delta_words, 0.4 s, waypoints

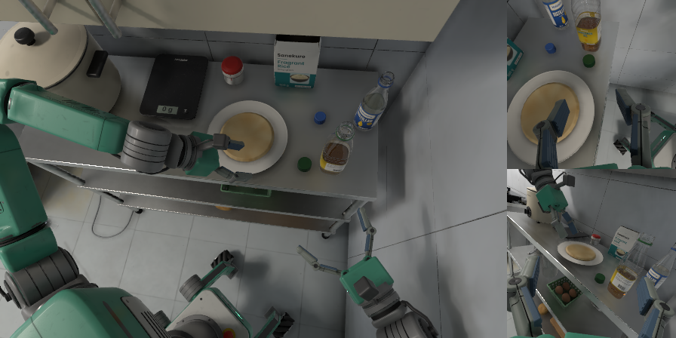R 94 582 92, -49 9 87, 86 -8 50, 116. L -78 611 245, 68 72 13, 23 -4 -97, 66. Camera 736, -8 93 35, 100 9 0

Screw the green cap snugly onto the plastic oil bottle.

R right 38 down 28 away 76 tipnear 2 cw 1 tipright 1 L right 116 down 61 away 22 tipaway 1 ccw 4 tipleft 4 close 4
